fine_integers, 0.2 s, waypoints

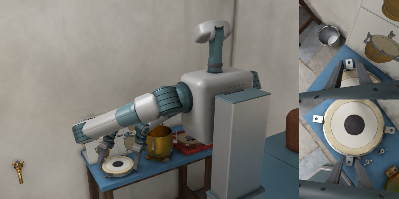R 469 210 46, 13 13 -98, 70 -72 0, 36. L 642 379 45, 28 27 -92, 70 -71 0, 36. Base. Camera -806 794 950, 83 -45 -33, -48 -88 -3
46916,21028,4612,-28374,-11503,-2655,3585,64236,37866,4540,-27234,-11127,-5484,3585,0,0,0

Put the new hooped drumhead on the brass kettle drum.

46948,21075,3888,-28372,-11491,-2704,3585,64421,37992,3892,-27230,-10952,-5542,3585,30,-71,2
